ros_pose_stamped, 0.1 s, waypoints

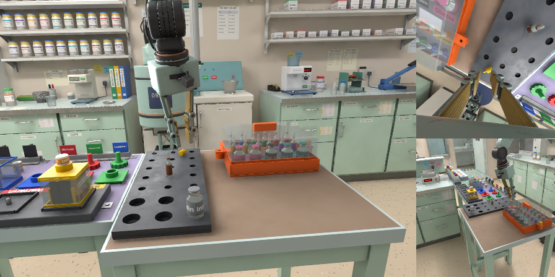R 785 122 81, -27 6 -96, 33 -93 -15, 30. Base. Camera 1572 137 306, -96 8 -29, 9 100 -3
pose: {position: {x: 0.7846, y: 0.1222, z: 0.0810}, orientation: {x: -0.974, y: -0.176, z: 0.129, w: 0.054}}
gripper: {position: 0.0300}
base: {forward: 0.0000, left: 0.0000, turn_left: 0.000}

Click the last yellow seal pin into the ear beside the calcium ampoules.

pose: {position: {x: 0.7883, y: 0.1157, z: 0.0807}, orientation: {x: -0.969, y: 0.027, z: 0.229, w: 0.088}}
base: {forward: 0.0000, left: -0.0001, turn_left: -0.001}
